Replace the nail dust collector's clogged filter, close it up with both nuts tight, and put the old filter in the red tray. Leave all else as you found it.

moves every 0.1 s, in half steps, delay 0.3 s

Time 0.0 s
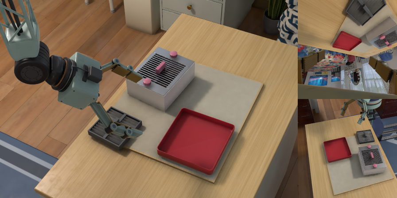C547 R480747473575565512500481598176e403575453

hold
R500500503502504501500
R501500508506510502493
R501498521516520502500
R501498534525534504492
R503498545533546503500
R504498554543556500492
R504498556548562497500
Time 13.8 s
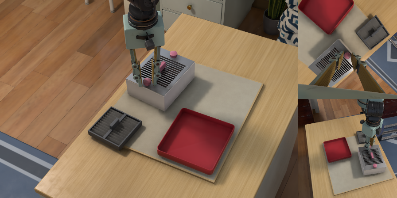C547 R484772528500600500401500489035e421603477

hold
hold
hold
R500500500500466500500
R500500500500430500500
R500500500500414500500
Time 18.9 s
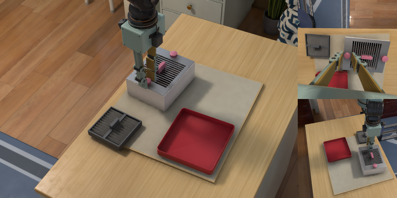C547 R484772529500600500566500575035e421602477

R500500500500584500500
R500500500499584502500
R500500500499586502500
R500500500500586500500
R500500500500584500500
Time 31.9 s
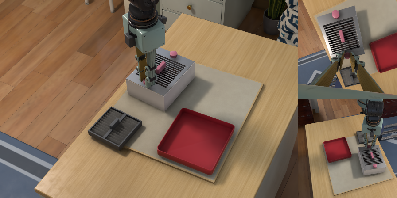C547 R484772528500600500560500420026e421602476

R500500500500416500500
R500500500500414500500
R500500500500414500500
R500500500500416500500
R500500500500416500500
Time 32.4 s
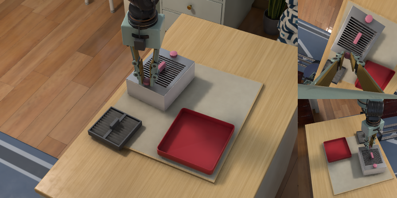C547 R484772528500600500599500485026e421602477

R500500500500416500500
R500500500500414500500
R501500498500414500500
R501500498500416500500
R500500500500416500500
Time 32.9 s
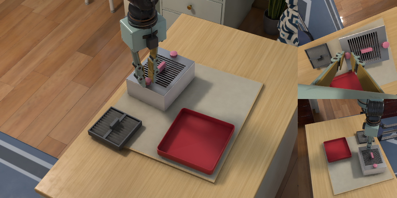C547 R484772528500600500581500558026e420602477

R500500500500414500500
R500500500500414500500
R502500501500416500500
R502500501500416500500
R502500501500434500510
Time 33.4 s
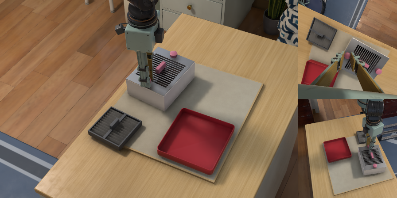C547 R484772528500600500517500599026e420602476

R502500501500466500509
hold
hold
R500500500500520500500
R500500500500552500500
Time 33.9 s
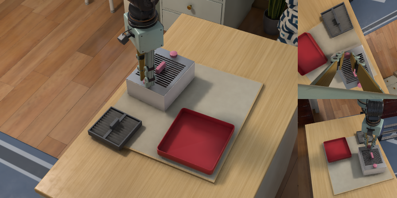C547 R484772529500600500457500590032e421602476

R500500500500578500500
R500500500500586500500
R500500500500586500500
R500500500500586500500
R500500500500584500500
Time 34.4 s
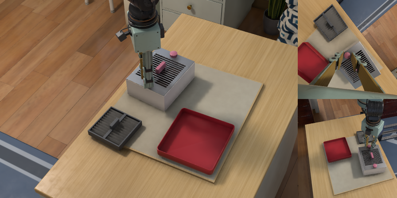C547 R484772529500600500487500599035e421602476

R500500500500584500500
R500500500499586502500
R498500499499586502500
R500500500500584500500
R500500500500584500500
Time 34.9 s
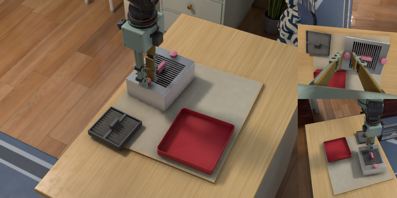C547 R484772529500600500561500579035e420602476

R500500500500584500500
R500500500500586500500
R500498500500586500500
R500500500500586500500
R500502500500584500500
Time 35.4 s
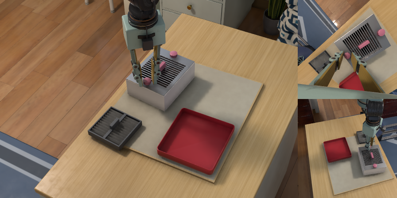C547 R484772528500600500599500514035e421602476

R500500500500584500500
R500498500500586500500
R500500500500586500500
R500500500500584500500
R500500500500584500500
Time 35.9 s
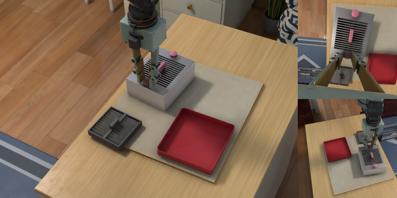C547 R484772528500600500580500440035e421602476

R500500500500586500500
R500500500500586500500
R500500500500584500500
R500500500500584500500
R500500500500584500500
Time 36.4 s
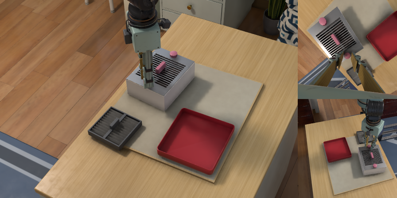C547 R484772528500600500514500401035e420602476

R500500500500586500500
R500500500500586500500
R500500500500584500500
R500500500500584500500
R500500500500586500500
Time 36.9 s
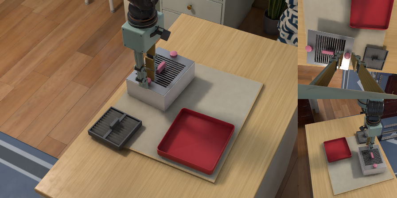C547 R484772528500600500441500419035e420602477

R500500500500586500500
R500500500500584500500
R500500500500584500500
R500500500500586500500
R500500500500578500500
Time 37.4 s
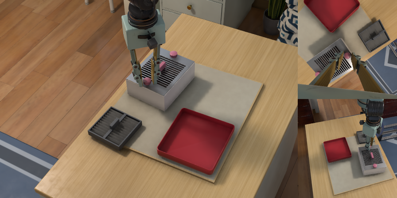C547 R484772528500600500401500485035e421602477

R500500500500548500500
hold
hold
R500500500501498498485
hold
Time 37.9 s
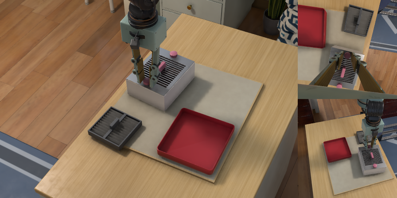C547 R484772528500600500413500549035e421602477

R500498500500500500500
hold
hold
hold
hold
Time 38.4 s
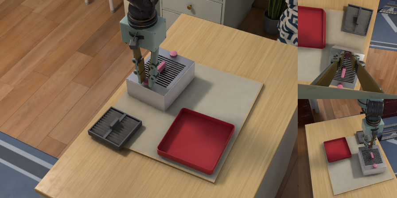C547 R484772528500600500413500550026e420602477

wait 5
R500498500500466500500
R500498500500430500500
R500498500500414500500
R500498500500416500500
R500498500500416500500
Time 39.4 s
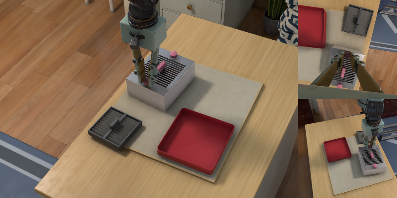C547 R484772528500600500409500542026e421602477

R500498500500416500500
R500498500500416500500
R501498498500416500500
R501498498500414500500
R502498501500414500500
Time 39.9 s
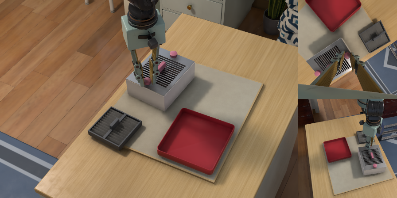C547 R484772528500600500406500467026e420602477

R502498501500414500500
R502498501500416500500
R502498501500416500500
R502498501500416500500
R502498501500414500500
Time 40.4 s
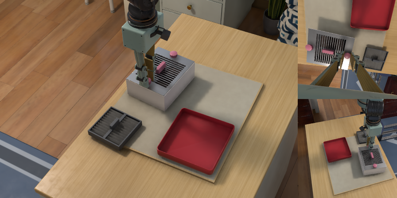C547 R484772528500600500456500410026e420602476

R502498501500416500500
R502498501500416500500
R502498501500416500500
R502498501498414499500
R502498501500414500500
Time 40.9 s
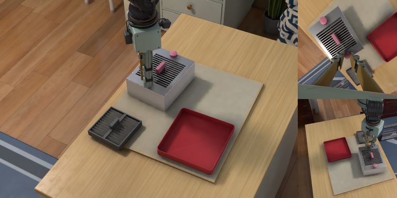C547 R484772528500600500531500405026e421602476

R502498501500416500500
R500498500501416498500
R500498500501416498500
R502498501501416498500
R502498501498414499500
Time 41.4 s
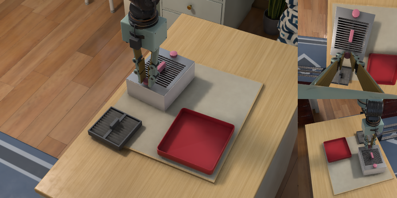C547 R484772528499600500589501454026e421603477

R502498501500414500500
R502498501500416500500
R500498500501416498500
R500498500500416500500
R500498500500416500500
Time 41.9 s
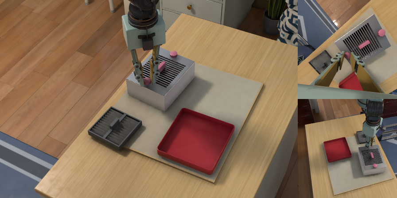C547 R484772528499600500595501530026e421602476

R500498500501414498500
R500496500500414500500
R500496500500416500500
R500496500501416498500
R500496500501416498500
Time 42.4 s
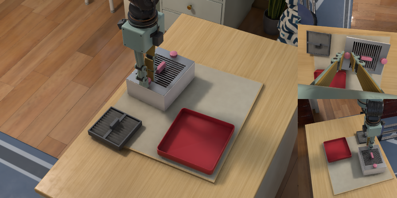C547 R484772528500600500547500588026e421602476

R500498500500416500500
R500498500500430500500
R500500500500462500500
hold
hold
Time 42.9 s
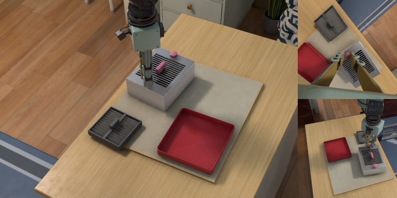C547 R484771528500600500473500596026e420602476

hold
hold
hold
R500502500
hold
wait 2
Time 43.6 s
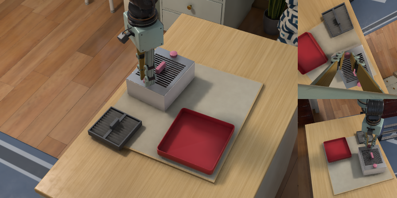C547 R484771528500600500457500590026e420601476

R500492500
R500482500500504500500
R500476500500516500500
R501476496499530502500
R503476490499548502500
R505474481500562500500
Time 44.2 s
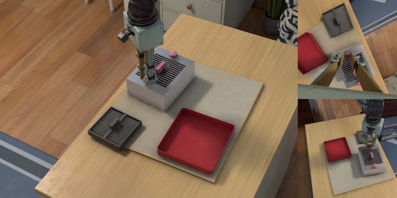C547 R484769528500600500458500591026e419601476

R506478472500570500500
R509484466500572500500
R509490462499572502500
R509492459499572502500
R511494453499572502500
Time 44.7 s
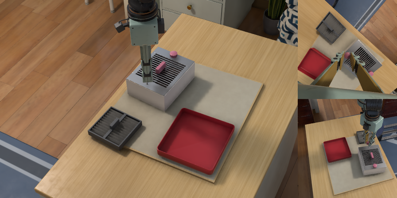C547 R485763525500600500502500600026e418596472

R512498451500572500500
R511502453498572499500
R510506455497572500500
R511512460497572500500
R510518465497572500500
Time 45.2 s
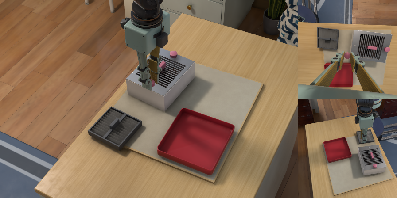C547 R488761514500600501564499577026e419593465

R507524468497574500500
R506528472498574499500
R506534476498572499500
R505540481500572500500
R503548487500574500500
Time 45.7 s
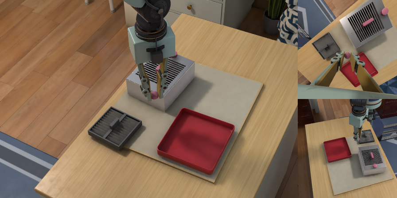C547 R490765503499600500598501521026e423594460

R502554491500574500500
R501558496500574497500
R501560498500572497500
R500556500501564498500
R499548502501554498500
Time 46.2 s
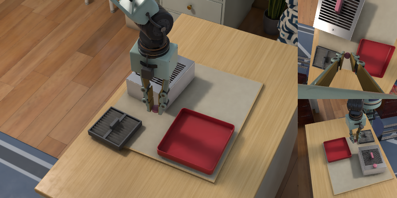C547 R491776499499600500590501456026e429599461

R498534499501536498500
R500524500500520500500
R500518500500508500500
R500518500
R500512500
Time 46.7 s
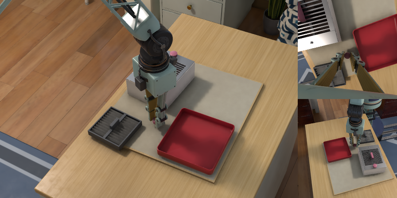C547 R491789499500600500555500416026e434607464

hold
hold
hold
R500500500500500500516
hold
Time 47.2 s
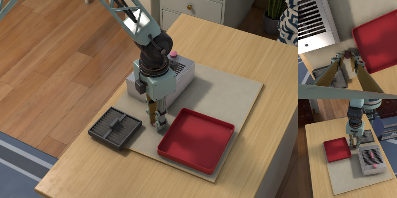C547 R491793499500600500552500415026e436610465

hold
hold
hold
hold
hold
hold
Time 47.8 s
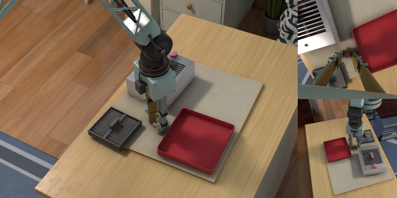C547 R491793499500600500552500415042e436610465

R500490500
R500476500500502500500
R500460500500508500500
R500450500500518500500
R500436500500534500500
R500422503499550502500
R501416506499562502500
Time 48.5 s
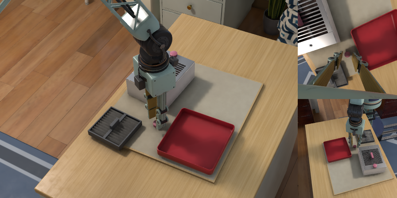C547 R491787499500600500549500413042e434607464

R503418512499568502500
R506426522500570500500
R509440535499568502500
R513456548500566503500
R516470561500564503500
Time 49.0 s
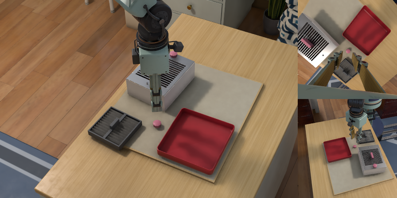C547 R492767500501600500500500400042e425595459

R519486573500564500500
R520494582500564500500
R522500586500564500500
R521502587501564498500
R523502588502564497500
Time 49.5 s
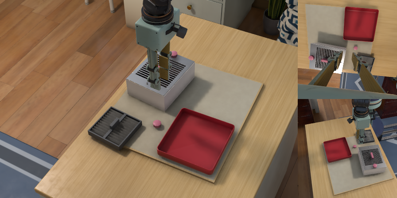C547 R495758515500600499443499418042e422595464

R521502590502564497500
R524502590504564498500
R524504590503564500500
R524504587501564498500
R522506586502562497500
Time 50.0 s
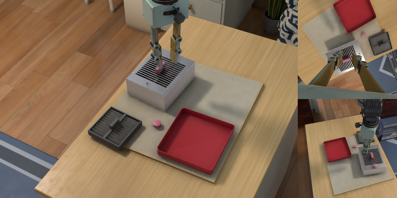C547 R501757538499600499407499463042e424606476

R518512575502556497500
R514514557504548498500
R510518536504534498500
R505516519504522498500
R502510507
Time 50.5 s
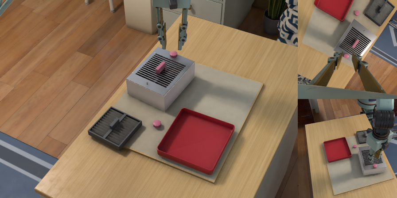C547 R507758559499600498402499518042e428621489

hold
R498500499501500498500
R500500500
hold
hold
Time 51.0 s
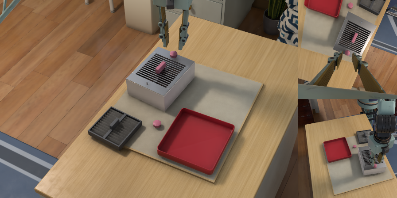C547 R508761563499600500405499531042e429626492

hold
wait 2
R500504500500492500500
R500512500500482500500
R500522500500468500500
R500530500500458500500
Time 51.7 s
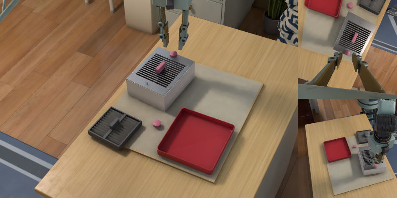C547 R508761563500600500405500531042e429626492

R500534500501462498500
R500536500501474498497
R498530499500486500500
R500526500500496500474
R500514500
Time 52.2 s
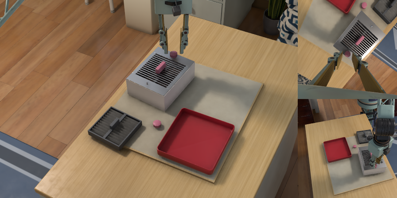C547 R508768563500600500400500502042e430628493

hold
hold
hold
hold
hold
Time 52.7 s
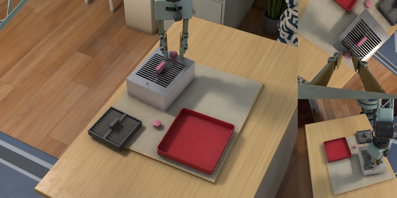C547 R508772563500600500400500498042e431631494

hold
hold
hold
R500500500500466500500
R500500500500432500500
R500500500500416500500
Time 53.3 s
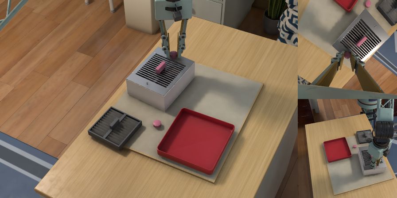C547 R507772563500600500400500498026e431631493

R500500500500416500500
R500500500500416500500
R500500500500416500500
R500500500500416500500
R500500500500416500500
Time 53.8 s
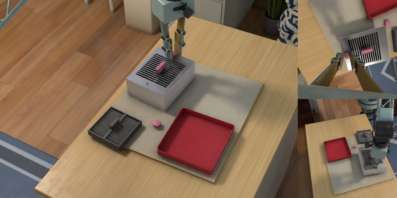C547 R507772563500600500420500441026e431631493

R500500500500416500500
R500500500500416500500
R500500500500416500500
R500500500500416500500
R500500500500416500500
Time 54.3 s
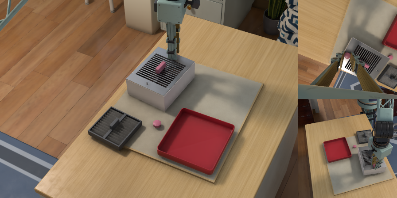C547 R507772563500600500483500401026e431631493

R500500500500416500500
R500500500500416500500
R500500500500416500500
R500500500500416500500
R500500500501416498500
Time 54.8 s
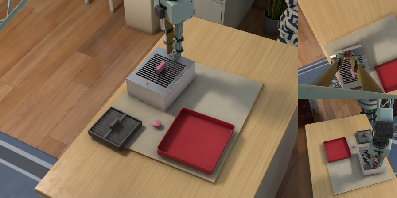C547 R507772563500600500557500418026e431631493

R500500500501416498500
R500500500500416500500
R500500500500416500500
R500500500500416500500
R500500500500418500500
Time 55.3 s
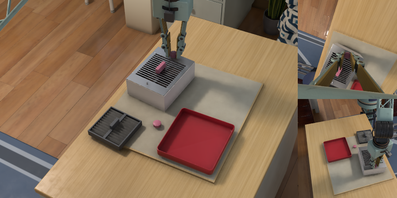C547 R507772563500600500598500480026e431631493

R500500500500416500500
R500500500500416500500
R500500500500416500500
R500500500500416500500
R500500500500416500500
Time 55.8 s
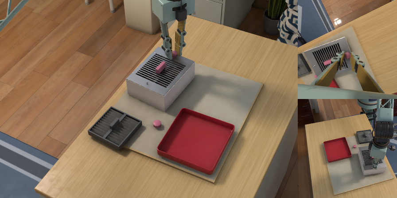C547 R507772563500600500584500554026e431631493

R500500500500416500500
R500500500500416500500
R500500500500416500500
R500500500500418500500
R500500500500416500500
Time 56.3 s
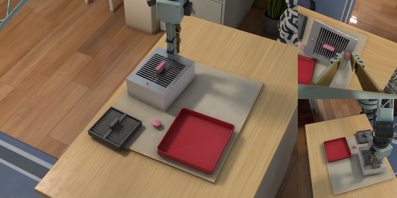C547 R507772563500600500523500597026e431631493

R500500500500426500510
R500500500500458500509
R500500500500486500500
hold
R500500500500512500500
